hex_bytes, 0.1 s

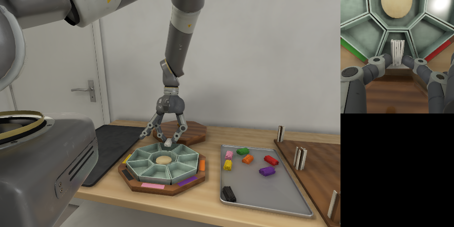R -10 302 715, -6 99 -11, -97 -4 23, 19, tips 0 -23 176, 30 108 170, 0 20 178, -30 103 172. Base. Camera 1193, -1 27 96, 100 2 0

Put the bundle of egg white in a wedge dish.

7FF8058168168087F4F88800800800800800800800800800800800800800800800
